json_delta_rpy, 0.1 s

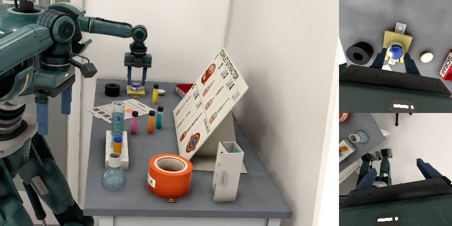R 249 -302 1108, -1 -1 -100, 0 -100 1, 110. L 212 594 900, 1 -1 -100, 95 30 0, 49. Base. Camera 639 -1169 1539, -14 91 -39, 98 19 10

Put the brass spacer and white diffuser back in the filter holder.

{"left": {"position": {"x": 4.1, "y": 1.0, "z": 10.0}}}
